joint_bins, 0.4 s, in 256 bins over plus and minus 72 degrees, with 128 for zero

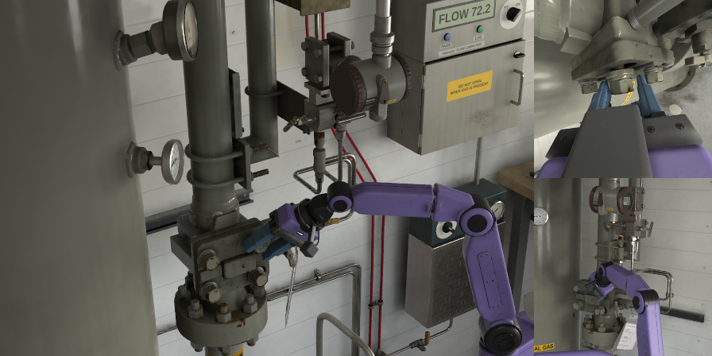R joints -52 39 10 76 -12 45 76, 583 192 1312, 78 3 -63, -53 -52 -67, 43. Camera 150 1709 2285, 23 -86 -46, -97 -25 -3

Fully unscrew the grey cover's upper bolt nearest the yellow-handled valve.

128 128 127 130 129 124 127 81
